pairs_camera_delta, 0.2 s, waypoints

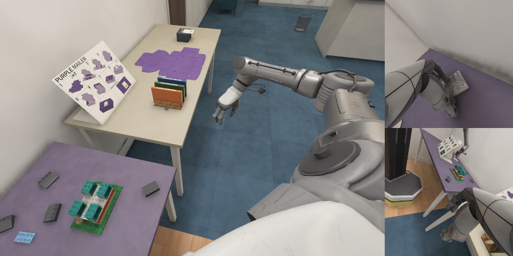R 157 -47 857, 0 66 75, -84 40 -36, 57, tips 13 14 134, 25 87 136, 7 88 135, -11 43 71. L -838 689 419, -5 72 70, 52 -57 63, 26, tips 15 -21 122, 17 -80 123, 7 -47 80, -11 -44 72. Base. Camera 778, 0 -66 -75

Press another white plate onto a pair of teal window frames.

R: position x=+0 y=+0 z=+0 grip=-1 thumb thumb_x=+0 thumb_y=+0 thumb_z=+0 ring ring_x=+0 ring_y=+0 ring_z=+0 | L: position x=+0 y=+2 z=+1 rotation rx=+0.0 ry=-0.1 rz=+0.1 grip=-1 thumb thumb_x=+0 thumb_y=+0 thumb_z=+0 index index_x=-1 index_y=+0 index_z=+0 middle middle_x=+0 middle_y=+0 middle_z=+0 ring ring_x=+0 ring_y=+0 ring_z=+0 | base forward=+0 left=+0 turn_left=+0.0
